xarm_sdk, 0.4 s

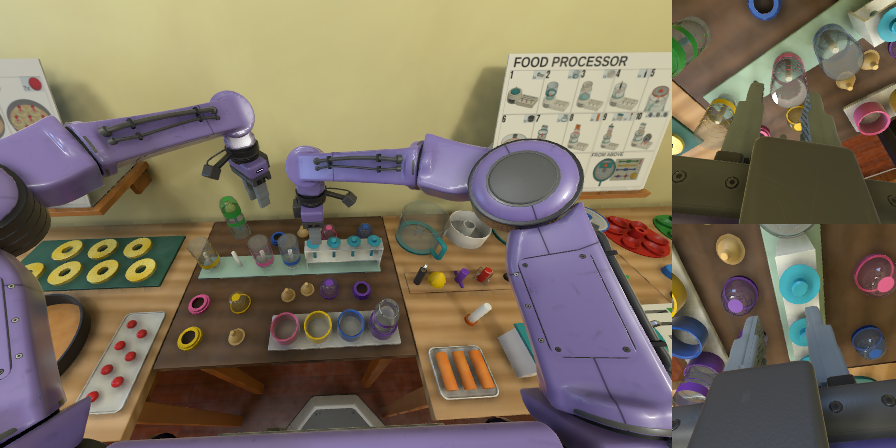R 522 38 178, -1 -1 -100, 100 2 -1, 36. L 587 184 252, 0 0 -100, -70 -72 0, 34. Base. Camera 130 -2 641, 68 -2 -74, -4 -100 0
right.set_servo_cartesian([521.6, 37.8, 177.9, -179.6, 0.5, 91.1])
right.set_gripper_position(329)
left.set_servo_cartesian([587.4, 184.5, 251.7, -179.9, -0.1, -44.2])
left.set_gripper_position(309)
base.move(0.0, 0.0, 0.0)

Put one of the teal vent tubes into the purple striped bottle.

right.set_servo_cartesian([537.1, 51.2, 165.7, -180.1, 0.0, 91.0])
left.set_servo_cartesian([586.8, 183.7, 252.2, -180.0, 0.0, -44.2])
